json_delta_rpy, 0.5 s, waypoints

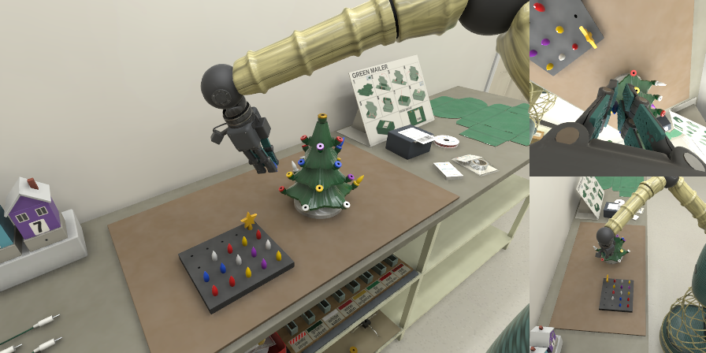R 731 76 1067, 4 -39 -92, 71 -63 30, 12. Base. Camera 126 377 1466, 76 -37 -54, -47 -88 -5

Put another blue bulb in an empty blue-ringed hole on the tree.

{"arm": {"position": {"x": 13.7, "y": -69.3, "z": 3.3}, "rotation": {"roll": -6.9, "pitch": -0.6, "yaw": 0.1}, "grip": 0.00}, "base": {"forward": 0.5, "left": 0.0, "turn_left": 0.0}}
